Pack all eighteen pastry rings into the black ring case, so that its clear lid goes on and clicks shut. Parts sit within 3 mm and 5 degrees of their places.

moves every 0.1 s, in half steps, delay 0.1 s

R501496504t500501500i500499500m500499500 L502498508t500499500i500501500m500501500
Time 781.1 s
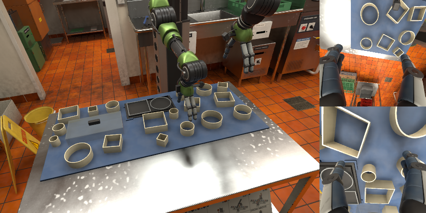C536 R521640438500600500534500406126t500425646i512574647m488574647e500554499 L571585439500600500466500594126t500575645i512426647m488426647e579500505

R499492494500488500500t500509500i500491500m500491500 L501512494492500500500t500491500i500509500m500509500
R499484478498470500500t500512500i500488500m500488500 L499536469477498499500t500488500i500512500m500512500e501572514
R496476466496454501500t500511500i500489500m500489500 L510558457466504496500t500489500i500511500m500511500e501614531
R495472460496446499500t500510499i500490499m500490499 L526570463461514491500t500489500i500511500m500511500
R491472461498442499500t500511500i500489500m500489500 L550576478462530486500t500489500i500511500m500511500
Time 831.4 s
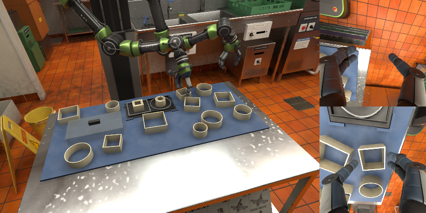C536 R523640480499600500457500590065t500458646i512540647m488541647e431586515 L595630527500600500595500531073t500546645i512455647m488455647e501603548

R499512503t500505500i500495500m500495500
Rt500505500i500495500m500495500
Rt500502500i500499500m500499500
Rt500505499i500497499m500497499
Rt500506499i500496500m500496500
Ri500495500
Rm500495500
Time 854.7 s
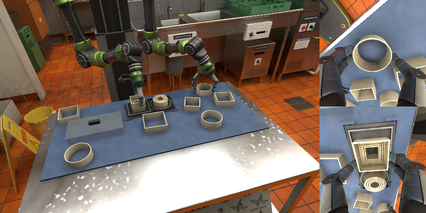C536 R467636457499600501474498597064t500459645i512541647m488540647e393602518 L552643489500600500590500456082t500549645i512450647m488450647e480604559

R496530501 Lt500499500i500504500m500504500
R498520501 Li500500499m500499500
R499510503 Lt500496500i500502500m500502500
Lt500492500i500503500m500504500
R499500503 Lt500493500i500504500
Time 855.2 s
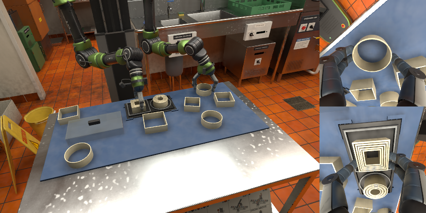C536 R466641457499600501474498597064t500459645i512541647m488540647e391603519 L552643489500600500590500456079t500547645i512452646m488451647e480604559

Li500505500m500506500
Lt500494500
hold
Rt500503500i500498500m500498500 L499490503
Rt500499500i500499500m500499500 L499476503
Rt500498500i500501500m500502500 L491456499
Rt500497500i500503500m500503500 L476438491500502500500
R498488501t500497500i500505500m500504500 L448432478500504500500
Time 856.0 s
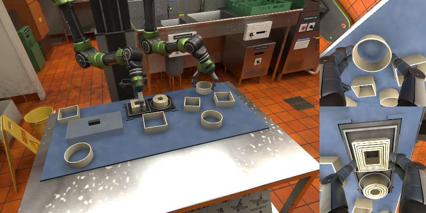C536 R467641457499600501474498597067t500457645i512541647m488541647e391603519 L552639489500600500590500456078t500547645i512452646m488451647e480604559

R498466501t500492500i500508500m500508500 L411440463500508500500
R490444497499502498500t500489500i500511500m500511500 L376456447500510500500
R476428491499504498500 L347476436500514500500
R448438478500510500500 L329488428501514502500
R417460461500518500500 L320498425501516502500
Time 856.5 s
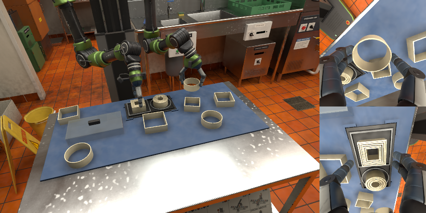C536 R465632456500600501476499597089t500446645i512553647m488553647e392603518 L530629479501600500587499450078t500547645i512452646m488451647e481604561

R384484445498528501500 L325500427501514502500
R358494430498534501500 L337500433501514502500
R348498427498536501500 L367500446499510503500
R353498430498534501500 L402502462499508503500
R379500442498530501500 L439504477
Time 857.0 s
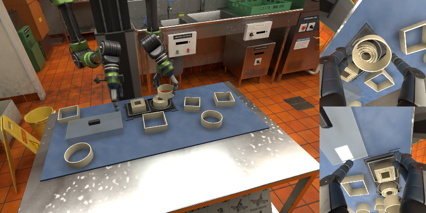C536 R439629443500600501496499600091t500445645i512554647m488554647e385604520 L497629465501600501582500443078t500547645i512452646m488451647e484604557

R412502458498522501500
R447502476
R475502489498506501500
R490500497
hold
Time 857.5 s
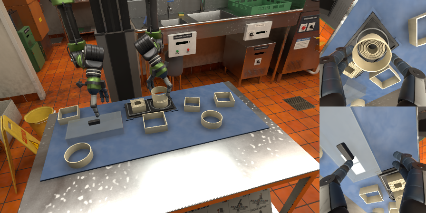C536 R424629436501600500509500600091t500445645i512554647m488554647e381604521 L492630463500600500581500441078t500547645i512452646m488451647e484604554

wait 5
R501498504
hold
hold
R501500502
hold
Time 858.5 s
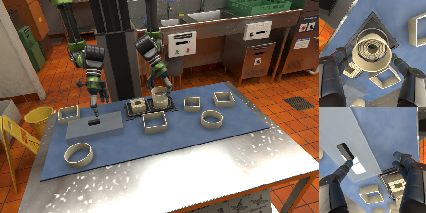C536 R424630436500600500509500600091t500445645i512554647m488554647e381604521 L492630463500600500581500441078t500547645i512452646m488451647e484604554

hold
L499506503
L499514503
L499520503
L500522500
L500528500
L500536500
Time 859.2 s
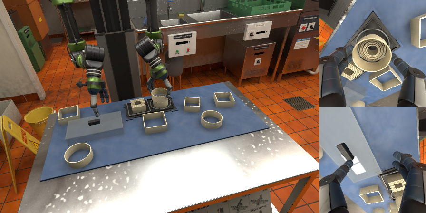C536 R424630436500600500509500600091t500445645i512554647m488554647e381604521 L492633463500600500581500442078t500547645i512452646m488451647e484604555

L501540502
L501540502
L501530502
L499520503
hold
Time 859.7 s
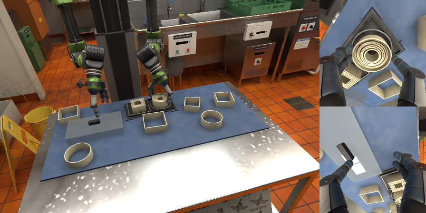C536 R424630436500600500509500600091t500445645i512554647m488554647e381604521 L492641463500600500581500441078t500547645i512452646m488451647e484604557

L499504503
hold
hold
hold
R505498502 Lt500497500i500503500m500503500
R512500504 Lt500499500i500500501m500500501
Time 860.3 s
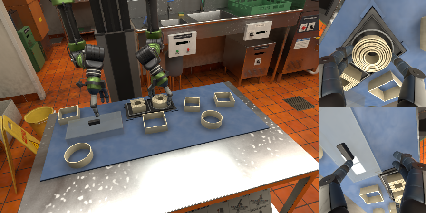C536 R424630436500600500509500600091t500445645i512554647m488554647e381604521 L492642463500600500581500441078t500547645i512452646m488451647e484604557

R519500506 Lt500502500i500498500m500498500
R522500507 L501496502t500503500i500497500m500497500
R528500507 L501476502t500504500i500496500m500496500
R535500509499502498500 L503454501t500509500i500493500m500493500
R546502510 L514434504500498500500t500510500i500493500
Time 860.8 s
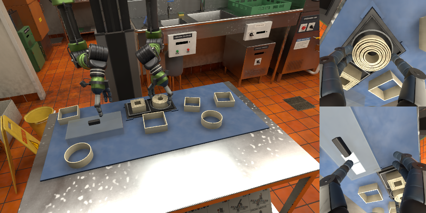C536 R429630437500600500509500600091t500445645i512554647m488554647e382604520 L492640463500600500581500441086t500550645i512448647m488447647e484604557

R554502511501502496500 L535430509500494500500
R561502513 L574446517500486500500
R571502516501502496500 L612466525500480500500t500501500
R612504523498502494500 L651486533500474500500
R659506532497502492500 L674494539499470498500
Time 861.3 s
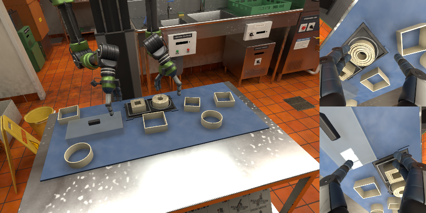C536 R441631439502600500510500599091t500445645i512554647m488554647e386603517 L505629465499600500585501448100t500559645i512442647m488442647e484604555

R695508539499504490500 L690498543499468498500
R709510542499504490500 L695498543499466498500
R712510544499504490500 L696500542501466497500
R712510544498504488500 L695500543501466497500
R710508544500504487500 L695498543501466497500
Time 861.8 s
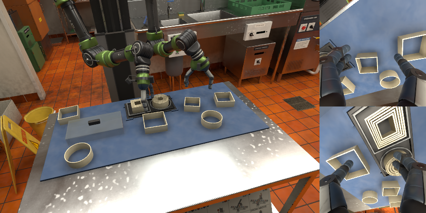C536 R482633446508600498513501599091t500445645i512554647m488554647e405598509 L545629473499600500595501469100t500559645i512442647m488442647e487604549

R707508543500504487500 L692498542499466498500
R693508539501504489500 L679496540501468497500
R670506534499504490500 L658498535501472496500
R627504526 L619500527501480496500
R583504520499502492500 L581500519499486496500
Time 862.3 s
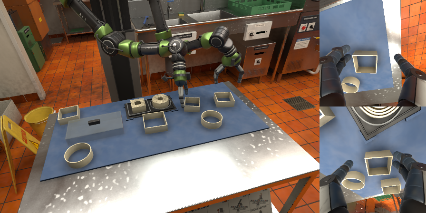C536 R526635454515599497516500599091t500445645i512554647m488554647e439577504 L585629481499600500600501493100t500559645i512442647m488442647e505600536

R541502509 L540500512499492498500
hold
R500498500499500498500
hold
hold
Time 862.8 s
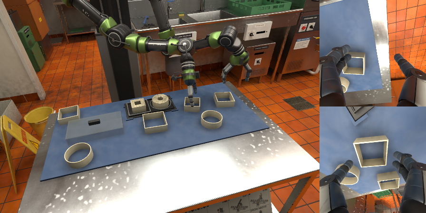C536 R532636455517598497517500599091t500445645i512554647m488554647e444572504 L590629482500600500600500496100t500559645i512442647m488442647e508599535

hold
hold
hold
L496496499
R496496499
hold
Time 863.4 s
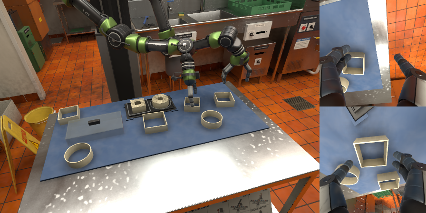C536 R532636455517599497517500599091t500445645i512554647m488554647e444572504 L590630482500600500600500496100t500559645i512442647m488442647e508599535

hold
R496498501
hold
hold
R497516503t500506500i500496499m500496499
R495530504
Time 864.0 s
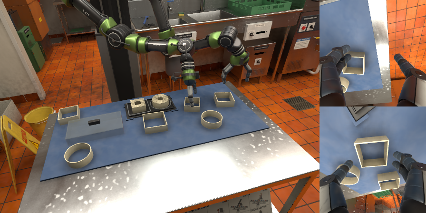C536 R531636455517598497517500599091t500445645i512554647m488553647e444572504 L590629482500600500600500496100t500559645i512442647m488442647e508599535

R495540504t500506500i500496500m500495500
R497534503t500506500i500495500m500494500
R499524503t500506500i500494500m500494500
R498512501t500506500m500495500
R496504501t500501500i500495500m500495500
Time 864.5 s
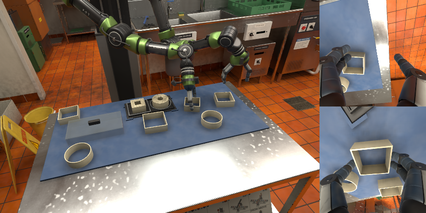C536 R531643455517599497517500599074t500455645i512546646m488545646e445571503 L590629482500600500600500496100t500559645i512442647m488442647e508599535

R496500501i500499500m500499500
Rt500504500i500497500m500497500
Rt500507500i500496500m500495500
hold
Rt500507500i500495500
Rt500506500m500494500
hold
R497490503 L496498499
R496476501 L489500493
R490456501500498500500 L482504483
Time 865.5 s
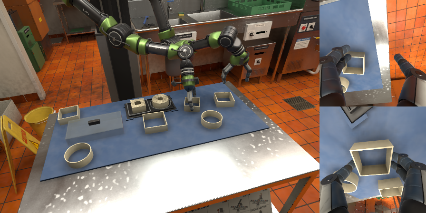C536 R531643455517599497517500599072t500456645i512545646m488545646e445571503 L590629482500600500600500496100t500559645i512442647m488442647e508599535

R477436501500496500500 L472506474
R450434502500492500500 L462508462
R420438500500486500500 L455510454500498500500
R386458501500482500500 L444514441
R359474502500476500500 L434518430500496500500
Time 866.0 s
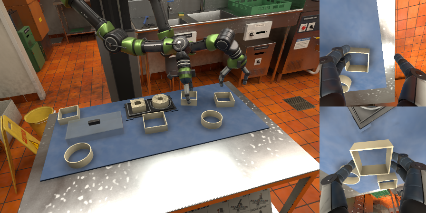C536 R525632455517598498513500599072t500456645i512545646m488545646e437580505 L585631476500600500600500497100t500559645i512442647m488442647e506599534

R342490501500474500500 L434518430
R336496502500472500500 L447516444
R335500500501472502500 L466512463
R336500502501472502500
R342500501499472503500
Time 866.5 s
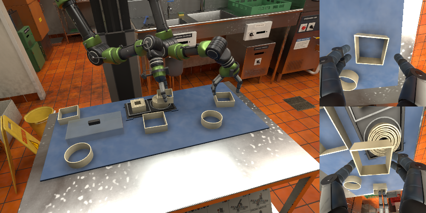C536 R494629455518598501495500600072t500456645i512545646m488545646e409597511 L573635463500600500600500498100t500559645i512442647m488442647e504599530

R355500501498474501500
R380500501500480500500
R412502503500486500500
R448502501
R475502500501496502500 L498498501
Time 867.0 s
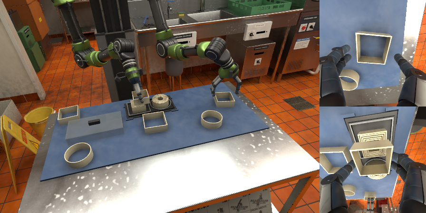C536 R465629456517598504477501597072t500456645i512545646m488545646e386604521 L573635463500600500600500498100t500559645i512442647m488442647e504599529

hold
R496500501
hold
hold
hold
R499504503 L497514503t500496500i500504500m500503500
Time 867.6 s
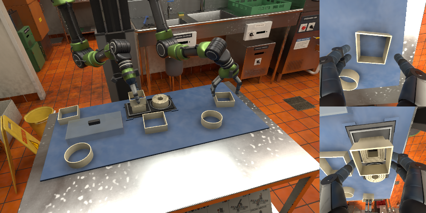C536 R463630456516599504476500597072t500456645i512545646m488545646e386604521 L573635462500600500600500498100t500559645i512442647m488442647e504599530

R499512503 L497532503t500495500i500505500m500504500
R498518501 L497540503t500495500i500505500m500504500
R496522501 L497536503t500495500i500505500m500504500
R496528501 L497524503t500495500i500505500m500504500
R496536501 L497514503t500495500i500505500m500504500
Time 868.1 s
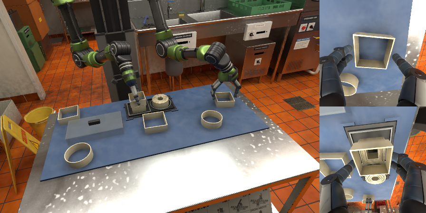C536 R463632456516599504476500597072t500456645i512545646m488545646e385604522 L573641463500600500600500498089t500554645i512447647m488446647e503599530

R496540501 Lt500495500i500505500m500504500
R496540501 Lt500495500i500505500m500504500
R496530501499500498500 Lt500500501i500501500m500504500
R498520501 Lt500499500m500500499
R498510501 Lt500495500i500504500m500502500
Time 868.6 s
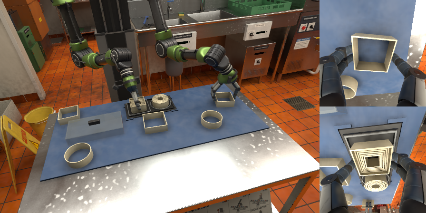C536 R463641456516599504476500597072t500456645i512545646m488545646e383604523 L573643463500600500600500498082t500550646i512451646m488451647e503600531

Lt500492500i500505500m500503500
R499500503 Lm500504500
Li500506500m500505500
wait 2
Rt500503500i500498500m500497500 L496484501
Rt500501500i500500501m500500501 L494466502
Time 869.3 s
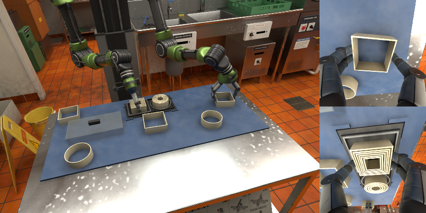C536 R463642456517598504476500597072t500456645i512545646m488545646e383604523 L573643463500600500600500498080t500548646i512451646m488451646e503600531

Rt500498500i500502500m500502500 L481444500500506500500
R496496501t500497500i500503500m500503500 L457432498500514500500
R496476501t500496500i500504500m500504500 L413434494500530500500
R494456502t500492500i500507500m500507500 L370446492500544500500
R481448500500508500500t500485500i500514500m500514500 L329466489500558500500
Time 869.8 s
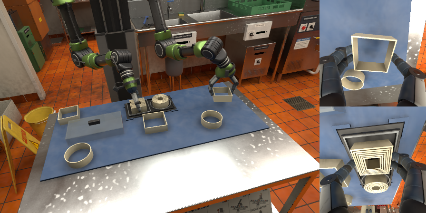C536 R463641456517599504476500597078t500453645i512548647m488548647e383604523 L567633462500600500600500491080t500548646i512451646m488451646e500600532

R461456497501518502500t500486500 L301482488500566500500
R421472491502540506500 L287494489501572502500
R381486486504558507500 L280498487501576502500
R341496481505580509500t500499500 L280500487501576502500
R317498478506592511500 L279500485501576502500
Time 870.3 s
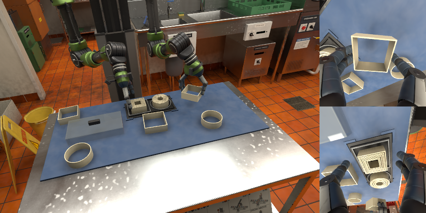C536 R452633454515599502494499600107t500437646i512561647m488561647e381604525 L528629460501600500585499448080t500548646i512451646m488451646e487604546

R303500475506600513500 L279500485501576502500
R297500475506602513500 L284500486501576502500
R297500475507604514500 L297500487499570504500
R299500476507602514500 L321500490499562504500
R313504478505596515500 L362502492499546504500
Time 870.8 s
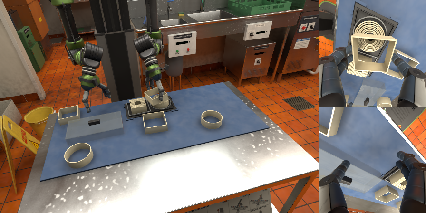C536 R408633449508600499565496575108t500437646i512562647m488562647e374604533 L479629457501600500542500409080t500548646i512451646m488451646e484604552

R335508481505584513500 L405504495501532504500
R375512486504564511500 L448504497501518502500
R413514492503544508500
R452510495502524506500
L499498503499500503500
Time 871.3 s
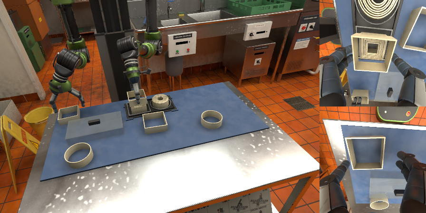C536 R381635445502600500593498536108t500437646i512562647m488562647e376604532 L463629456501600501524501403080t500548646i512451646m488451646e483604550

hold
hold
L501500502
hold
hold
hold
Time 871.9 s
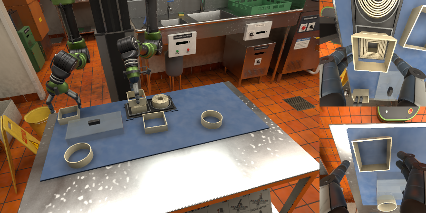C536 R378635445500600500595500532108t500437646i512562647m488562647e376604531 L463629456500600500524500403080t500548646i512451646m488451646e483604550

R503500503 L503500503
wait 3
R501498502
hold
hold
R501516502t500505500i500495500m500495500 L501506502
R501532502500502500500 L503512503499500498500
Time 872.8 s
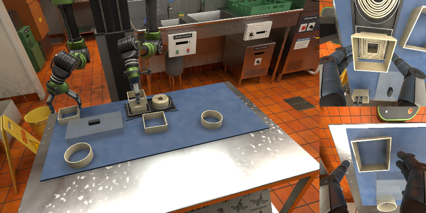C536 R378636445500600500595500532108t500437646i512562647m488562647e376604531 L463630456500600500524500403080t500548646i512451646m488451646e483604550

R501540502t500505500m500495500 L503518503
R501536502t500505500i500495500m500495500 L501522502
R501524502t500505500i500495500m500495500 L501530502
R499514503t500505500i500495500m500495500 L501536502
Rt500505500i500495500m500495500 L501540502
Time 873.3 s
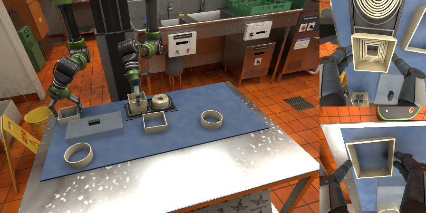C536 R378642445500600500595500531093t500444646i512554647m488554647e376604532 L463634456500600500524500403080t500548646i512451646m488451646e483604551

Rt500499500i500495500m500495500 L501538502
R501500502t500502500i500498500m500498500 L501530502
Rt500507501i500496501m500496501 L501520502
R501500502
Rt500508500i500496500m500496500
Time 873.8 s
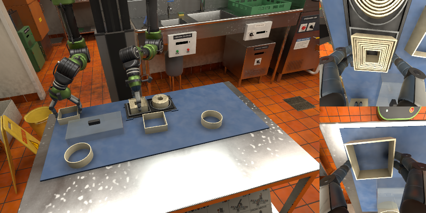C536 R378643445500600500595500531089t500446645i512552647m488552646e376604533 L464641456500600500524500403080t500548646i512451646m488451646e484604553

Rt500507500m500495500
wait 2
R501490502 Lt500495500i500504501m500503501
R501478504 Lt500498500i500501500m500501500
R505466502498496501500 Lt500501500i500499500m500499500
R512460504498494501500 L499496503t500502500i500498500m500498500
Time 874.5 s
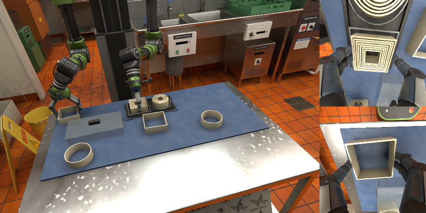C536 R378642445500600500595500531088t500447645i512552646m488552646e376604533 L464641456500600500524500403081t500549645i512451647m488451647e484604553

R521454505500490500500 L499478503t500504500i500497500m500497500
R534450507500484500500 L503458501t500505500i500496500m500496500
R571450509500464500500 L518450496500498500500t500512500i500489500m500489500
R613454516500442500500 L540456488500494500500i500491500m500491500
R656468523500422500500 L579472473500486500500
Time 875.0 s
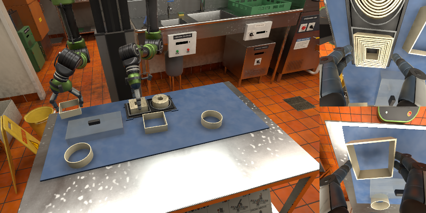C536 R384633446500600500592500540088t500447645i512552646m488552646e376604531 L464636456500600500524500403093t500555646i512445647m488445647e484604552

R683482528502408499500 L619486459500478500500
R699494531502400499500 L659496445500472500500
R705498531501396497500 L685498436500468500500
R707500530501396497500 L701500433500466500500
R703500530501398497500 L707498431499464498500
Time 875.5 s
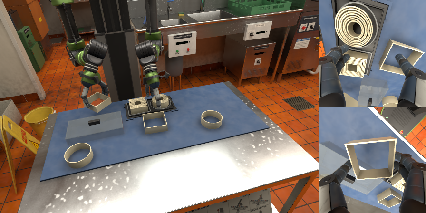C536 R420629450499600500550501587088t500447645i512552646m488552646e378604527 L489633446500600501539501408106t500562646i512439647m488439647e484604544

R689500528501404497500 L709498430499464498500
R668500527501416497500 L705498432499464498500
R628500522501436496500 L692502436499466498500
R587502514501456496500 L669508444499470496500
R546502510501474496500 L627510456499476496500
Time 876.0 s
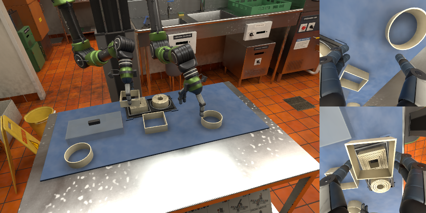C536 R460629455499600500484500599088t500447645i512552646m488552646e391603518 L535634430499600501563502422106t500562646i512439647m488439647e497597521

L585510471497484497500
R503500503499496498500 L544506485
hold
hold
hold
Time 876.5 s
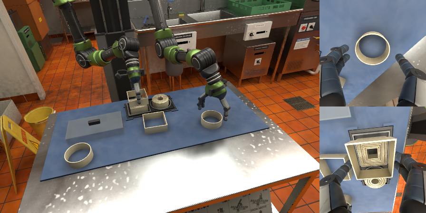C536 R464629456500600500476500597088t500447645i512552646m488552646e392603518 L550636425499600500569500428106t500562646i512439647m488439647e502594515

hold
hold
hold
R494498502 L494498500
L494496500
hold
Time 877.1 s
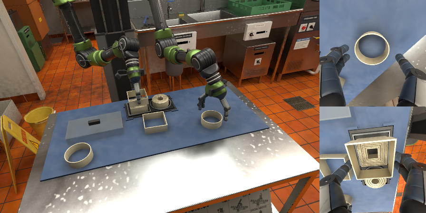C536 R464629456500600500476500597088t500447645i512552646m488552646e392603518 L550636425500600500569500428106t500562646i512439647m488439647e502594515

hold
hold
R498506501 L499516503t500496500i500504500m500504500
R498514501 L499532503t500495500i500505500m500505500
R496520501 L497542503t500495500i500505500m500505500
R496524501 L499536503t500495500i500505500m500505500
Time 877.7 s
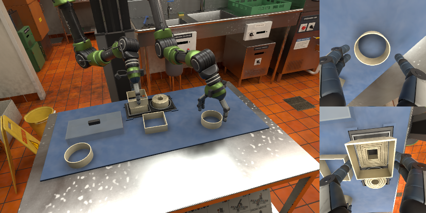C536 R464630456500600500476500597088t500447645i512552646m488552646e391603518 L549638425500600500569500428100t500560646i512442647m488442647e502594516

R496530501 L498524501t500495500i500505500m500505500
R498536501 L498514501t500495500i500505500m500505500
R498540501 Lt500495500i500505500m500505500
R496538501 Lt500495500i500505500m500505500
R496530501499500498500 Lt500497500i500502500m500502500
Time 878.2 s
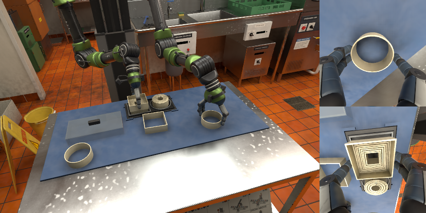C536 R464637456500600500476500597088t500447645i512552646m488552646e390603519 L550643425500600500569500428088t500553645i512448646m488448646e502594516

R496520501 Lt500494501i500505501m500504501
hold
Lt500493500i500506500m500506500
Lm500506500
hold
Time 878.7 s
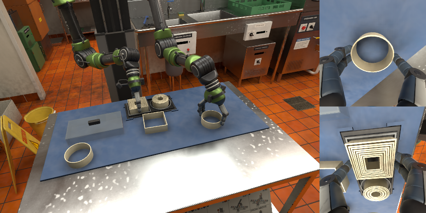C536 R463641456500600500476500597088t500447645i512552646m488552646e388603520 L549643425500600500569500428086t500552645i512449646m488449646e502594516

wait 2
Rt500503500i500498500m500497500 L499484503
Rt500499500i500500501m500500501 L497466503
R499500503t500498500i500501500m500502500 L486444509
R499496503t500497500i500503500m500503500 L472432518
R499478503t500496500i500504500m500504500 L445434536
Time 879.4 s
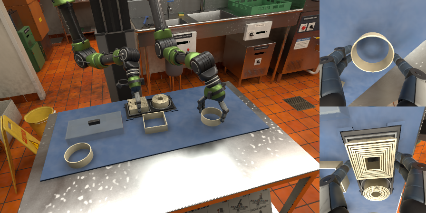C536 R463641456500600500476500597091t500445645i512553647m488554647e388603520 L549638425500600500569500428086t500552645i512449646m488449646e501595516

R497456499t500493500i500508500m500507500 L417446554
R490440489500502500500t500490500i500511500m500510500 L389466572
R478438474500504500500i500508500 L372482584
R458456445500508500500 L362494590
R438476413500512500500 L358498591
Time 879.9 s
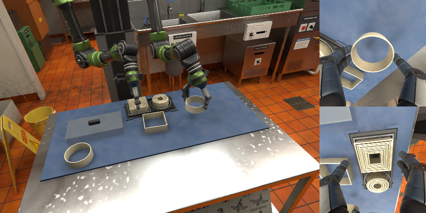C536 R462632453501600500477500597113t500434645i512565647m488564647e390603519 L530629438500600499569499428086t500552645i512449646m488449646e493600527

R420492384500516500500 L358500591
R408498362500518500500 L360500590
R401500354501518502500 L371500585
R397498349498520501500 L384500576
R396498350498520501500 L413502560
